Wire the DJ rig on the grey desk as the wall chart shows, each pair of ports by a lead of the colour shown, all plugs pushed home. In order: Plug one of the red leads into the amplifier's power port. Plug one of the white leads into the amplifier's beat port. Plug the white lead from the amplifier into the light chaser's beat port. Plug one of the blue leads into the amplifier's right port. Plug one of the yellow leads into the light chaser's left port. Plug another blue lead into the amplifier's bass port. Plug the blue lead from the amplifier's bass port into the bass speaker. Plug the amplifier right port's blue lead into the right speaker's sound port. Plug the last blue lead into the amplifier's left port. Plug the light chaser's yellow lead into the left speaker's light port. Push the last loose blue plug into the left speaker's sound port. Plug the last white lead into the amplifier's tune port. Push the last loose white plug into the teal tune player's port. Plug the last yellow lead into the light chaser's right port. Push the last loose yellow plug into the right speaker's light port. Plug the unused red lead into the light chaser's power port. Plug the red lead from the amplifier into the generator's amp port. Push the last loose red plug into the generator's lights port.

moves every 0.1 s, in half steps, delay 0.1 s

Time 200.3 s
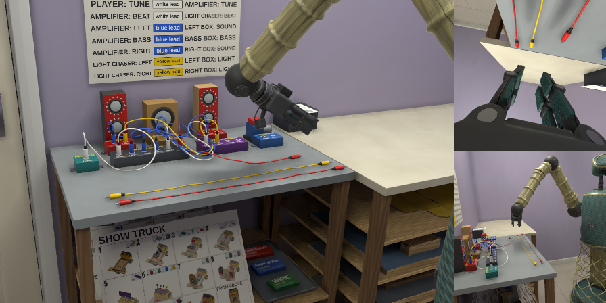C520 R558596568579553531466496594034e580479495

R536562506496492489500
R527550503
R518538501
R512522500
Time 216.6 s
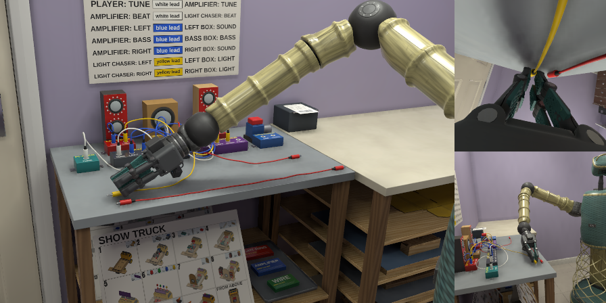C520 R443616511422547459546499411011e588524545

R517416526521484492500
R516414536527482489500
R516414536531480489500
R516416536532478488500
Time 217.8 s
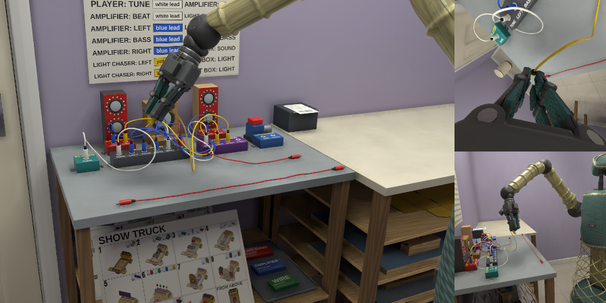C520 R459581541451582470581530449011e585484508

R539498572531478489500
R541498572530478487500
R541498572532478486500
R541500574532478488500
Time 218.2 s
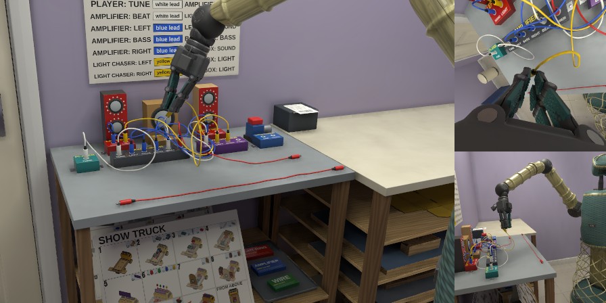C520 R468580557462591482590532470011e584483507

R543500572531478489500
R543498572531478489500e504498501
R541498570532478488500
R539500570531478489500
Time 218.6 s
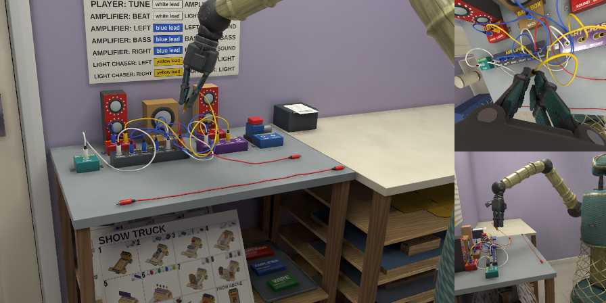C520 R477580573471596498595529492011e585483507

R541502570531478489500
R543502570531478489500
R543502572532478488500
R545502571532478488500
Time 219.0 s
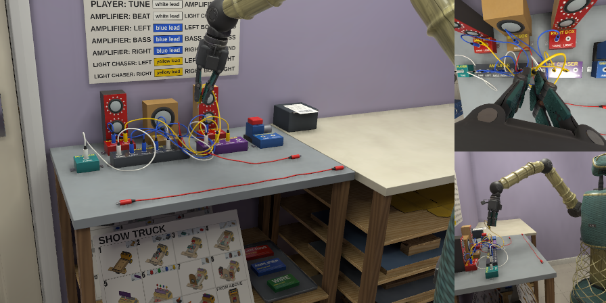C520 R486581589477596515597521514011e585483507

R545504571531478489500
R541508570531478489500
R532528566529480489500
R522548559525484492500
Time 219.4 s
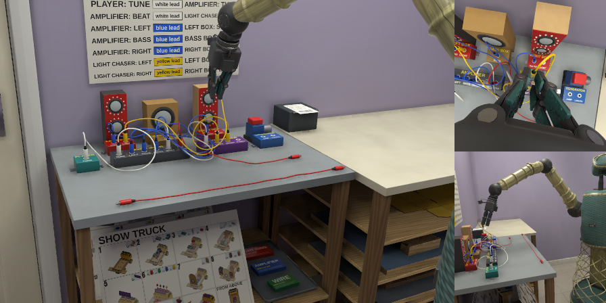C520 R495582604480593532594509533011e586482507

R510560547517490495500
R502560534508494499500
R498552523
R499538516502500500500
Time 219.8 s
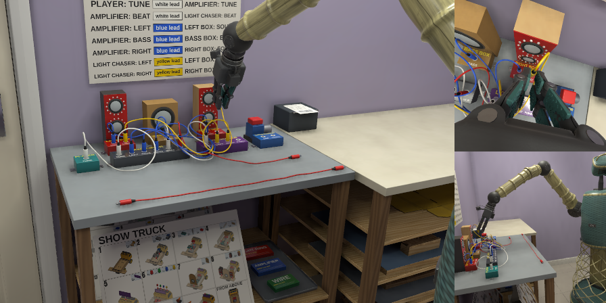C520 R498594615481589542591500542011e582488511

R499520508
R498506500
R497500496
hold
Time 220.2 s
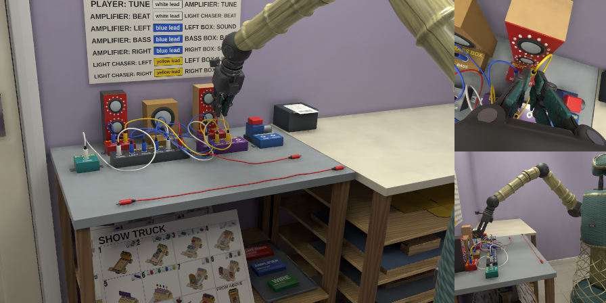C520 R498599617481588542591500542011e580491513

hold
hold
R502516500500498500500
R502532502
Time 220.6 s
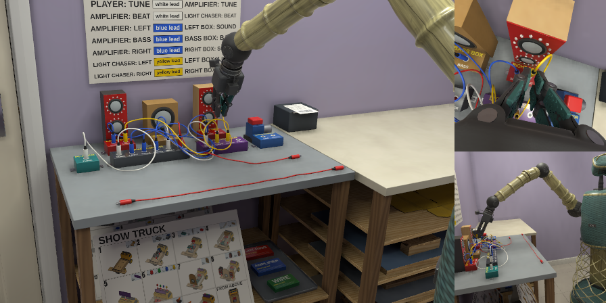C520 R498599617481589542591500542011e580491513

R503540504
R503536504
R502526500
R500520498
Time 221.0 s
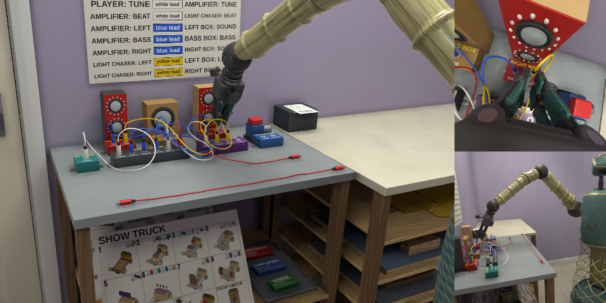C520 R498607618480589542591500542011e578494515

R500514500
R500510500
R502508500
R502510498e503504508
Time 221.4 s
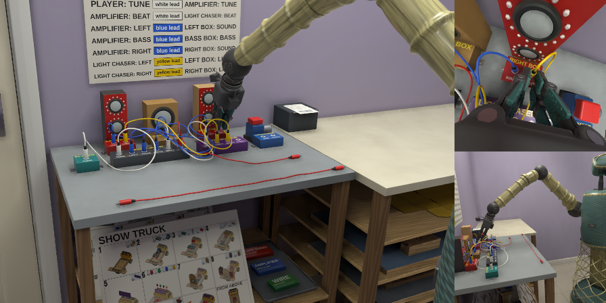C520 R498610618480588542591500542011e577496516

hold
hold
R500504498
R502500500
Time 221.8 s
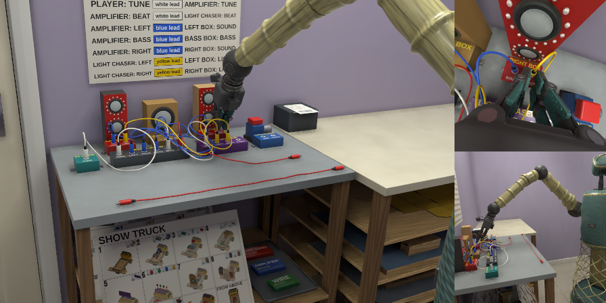C520 R498610618480588543591500542011e577495516

R504500501
R504502501
R502502502
R500502502
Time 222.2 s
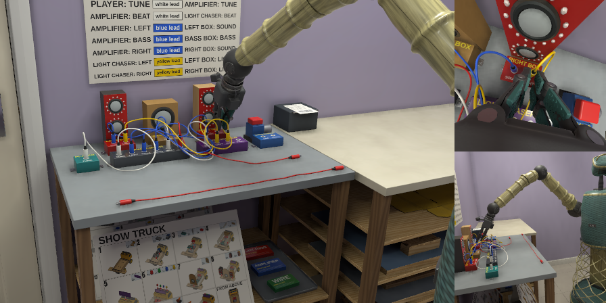C520 R499610618480588542590500543011e578496517

R498502500
hold
R500506498
R501508496
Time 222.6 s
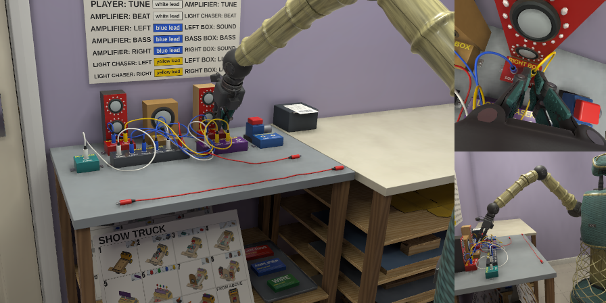C520 R498610618480588542591500542011e578496517

R499506496
hold
hold
R498504498500500498500
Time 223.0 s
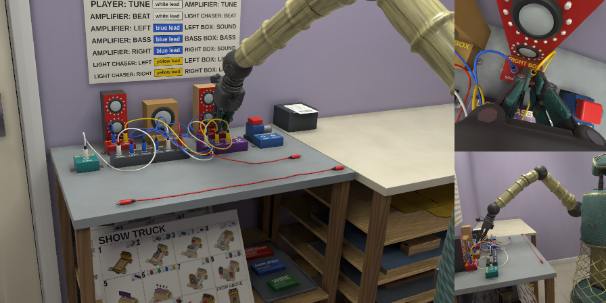C520 R499611618480588543591500542011e577496516

R498504498501500496500
R498510498
R500518498
R500526498
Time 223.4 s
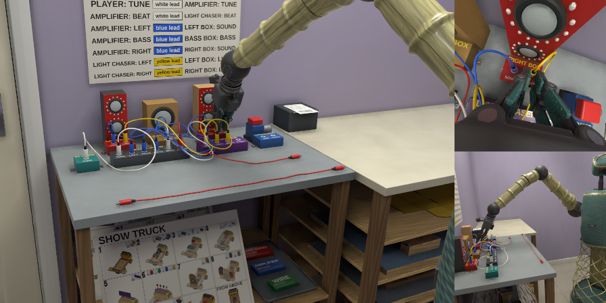C520 R498611618482588544591497542011e575496515

R500528500
R500528500
R500522500
R500508498
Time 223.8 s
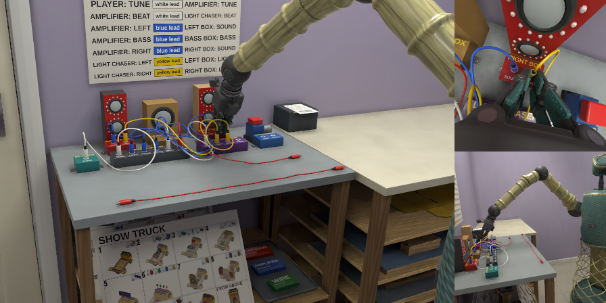C520 R498614618481587545591498542011e574497515

R500498498
R502496500
hold
hold
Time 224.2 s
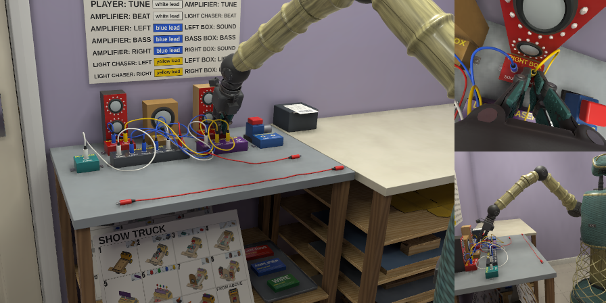C520 R498614618482588543591498542011e575497516

R502498500500500498513
hold
hold
hold
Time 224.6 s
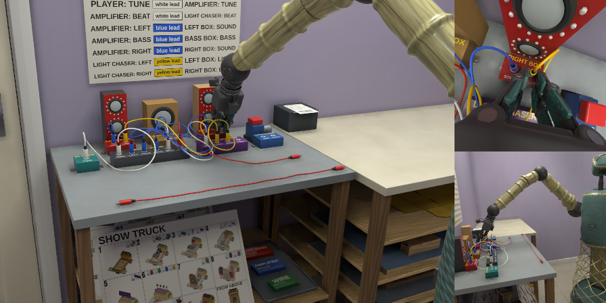C520 R499614618482589543591498542024e575497516

R501488494
R505470485
R507448472
R512428461
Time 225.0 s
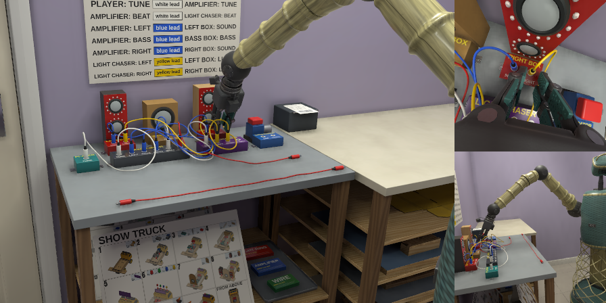C520 R499611617483589543591497542024e576495514

R515418459497496494500
R521418460493490485500
R528428463490484477510
R537444465489480473500
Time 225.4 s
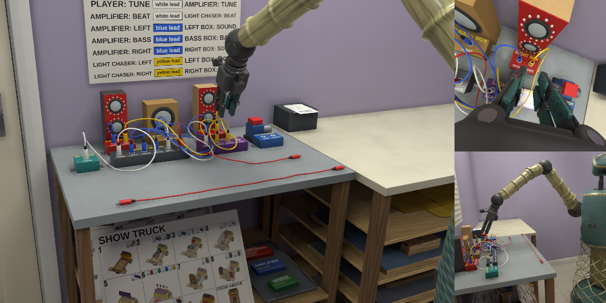C520 R502594608485590541589494546024e583484507

R545460466487480472500
R553474466487480470500e533484502
R555484466486478468500e529486503
R557492466487478470500
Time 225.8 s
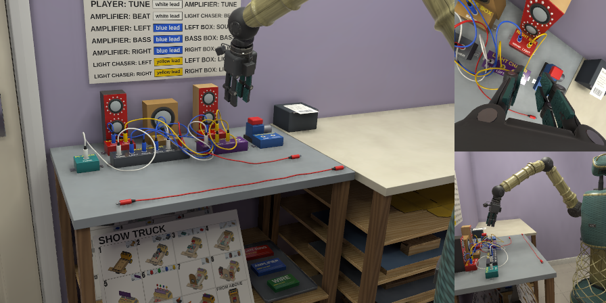C520 R512585601498595532578481560034e591479505

R557496466487480470500
R557498464487480470500
R557498466486478468500
R557498468486478468500
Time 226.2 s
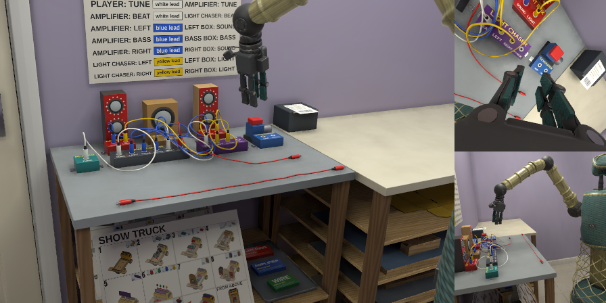C520 R524583593515596524562472573034e595476504

R555500466487480470500
R555500464489480469500
R555498464489478469500
R551498465487478470500e505494491
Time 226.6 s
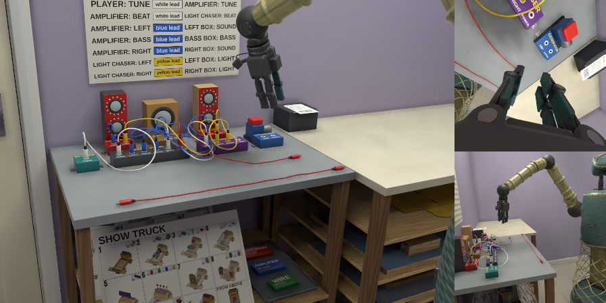C520 R537583586532593520542467585034e597473502

R551500465486480468500e503496493
R551502467486480468500e498494488
R551500465487478470500
R550500463487478470500
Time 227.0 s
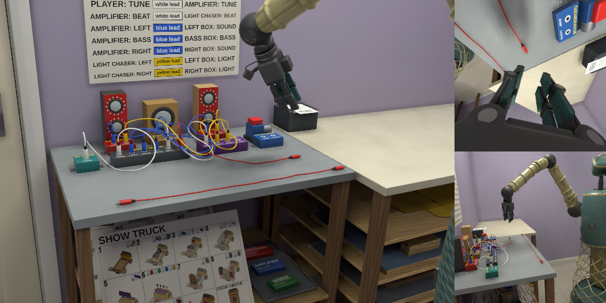C520 R548583579549585518520469593034e598471499

R551502465489478469500
R549508467489480469500
R543520468487480470500
R538536471487478470500e475512498
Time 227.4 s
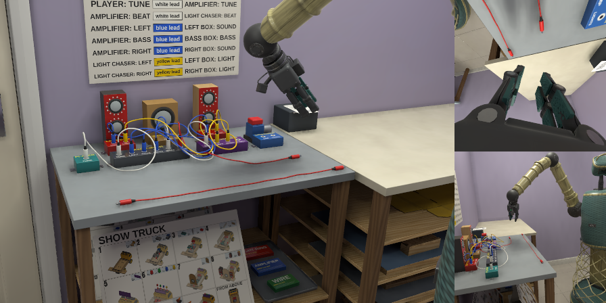C520 R559583572563575521498475597034e596469494

R532548476487478470500e466520506
R529552481489480469500e458524505
R527554481489480469500
R525554479489478469500
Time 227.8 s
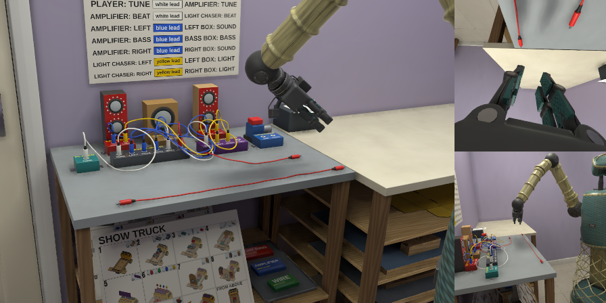C520 R567592566574562526477487597034e590473494

R523556480490480475500
R523556480491486481500
R522548484494492489500e474524513
R514538487e486516513
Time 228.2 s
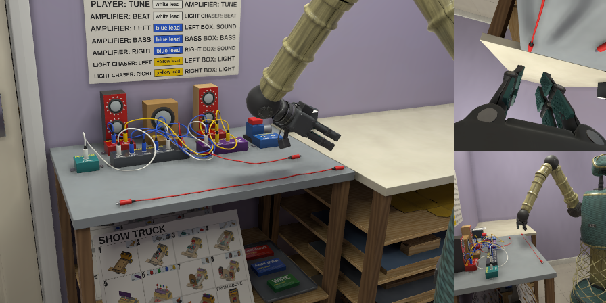C520 R572605562581549533463500593034e579479495

R508524490e493508507
R505510495500500500500e496504503
hold
hold
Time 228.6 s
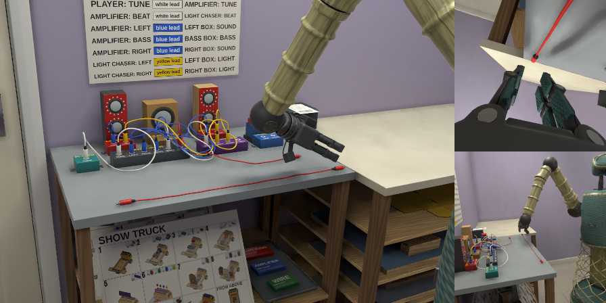C520 R575610560581548534461501592034e577482496

R513512502500500500486
R523526506
R524530508
R519526505
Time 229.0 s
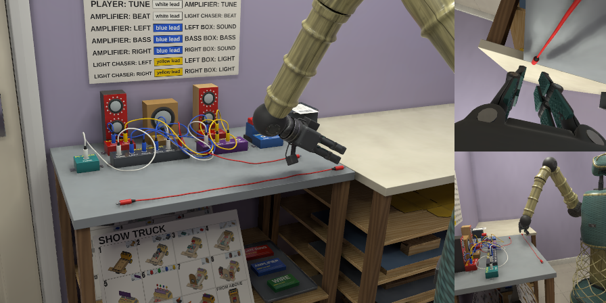C520 R577613561581547534461501592020e576483498

R512520500
R504514499
R502510502
R502510500
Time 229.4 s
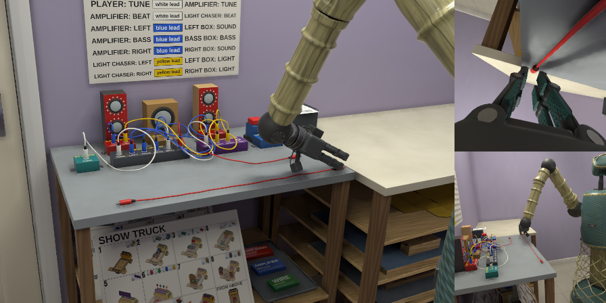C520 R580618562581547534461501592020e575486500

R500508498
R498504498
R500502500
R498502500500500502480
